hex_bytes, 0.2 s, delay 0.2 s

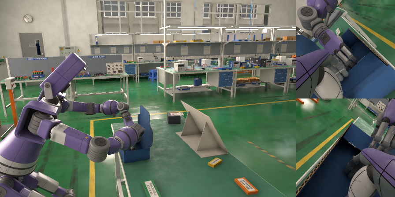R -116 674 1259, 1 100 0, -29 0 96, 58, tips 16 10 124, 21 85 125, 4 81 125, -13 83 122. L -132 620 1398, 22 97 -3, -28 9 96, 53, tips 15 -11 124, 21 -80 126, 4 -78 125, -12 -78 122. Base. Camera 691, 0 24 97, 100 2 0

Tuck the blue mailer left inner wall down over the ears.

8008008008008008006BE8008008008008008008008008008008008008198288248526D781991B7FC7D18008017D87FD8007EF801800824801800800800
